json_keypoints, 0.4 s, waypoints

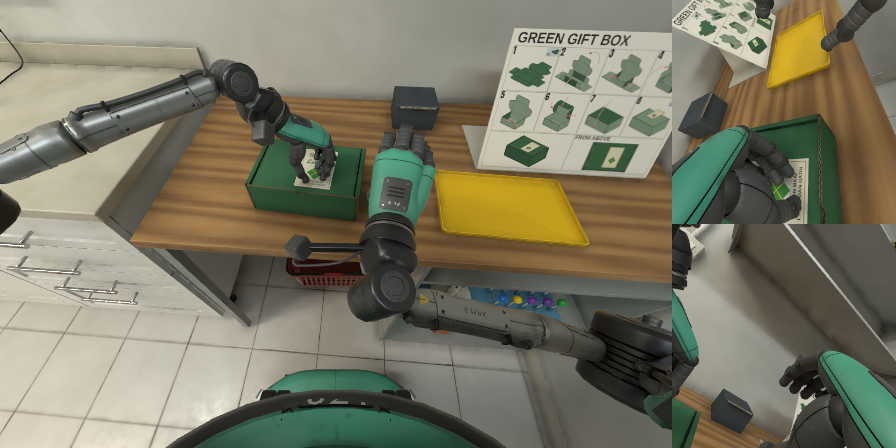R 437 -87 190, 80 -21 -56, 54 -13 83, 62, tips 15 8 124, 21 85 125, 4 86 125, -13 86 122, -27 88 109. L 515 45 96, -5 2 -100, -34 94 3, 19, tips 15 -30 125, 21 -64 126, 4 -64 125, -13 -64 121, -28 -66 109. Base. Head 0 49. Camera 123 0 480, 57 0 -82, 0 -100 0
{"right": {"points": [340.9, -61.1, 257.4, 414.9, -81.0, 156.3, 459.5, -92.0, 224.5], "thumb": [14.6, 8.4, 124.3], "index": [21.1, 85.5, 125.0], "middle": [3.8, 85.6, 125.1], "ring": [-12.7, 85.6, 121.8], "little": [-27.2, 88.5, 109.4]}, "left": {"points": [520.6, 43.0, 216.3, 508.3, 63.5, 97.1, 521.6, 26.7, 95.8], "thumb": [15.0, -30.1, 124.6], "index": [21.0, -64.4, 125.9], "middle": [4.2, -63.9, 125.2], "ring": [-12.6, -64.3, 121.4], "little": [-27.6, -66.5, 109.4]}, "base": [0.0, 0.0, 0.000], "head": [-0.001, 0.850]}

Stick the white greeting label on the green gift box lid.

{"right": {"points": [341.5, -60.6, 257.1, 415.4, -80.7, 156.0, 460.1, -91.6, 224.2], "thumb": [14.7, 8.4, 124.3], "index": [21.1, 85.7, 125.0], "middle": [3.8, 85.8, 125.1], "ring": [-12.7, 85.8, 121.8], "little": [-27.0, 88.5, 109.7]}, "left": {"points": [523.9, 82.8, 262.1, 504.1, 120.5, 144.1, 528.9, 51.4, 140.7], "thumb": [15.0, -10.9, 124.6], "index": [21.0, -82.8, 125.9], "middle": [4.3, -83.3, 126.0], "ring": [-12.7, -82.3, 121.5], "little": [-27.5, -84.9, 109.5]}}
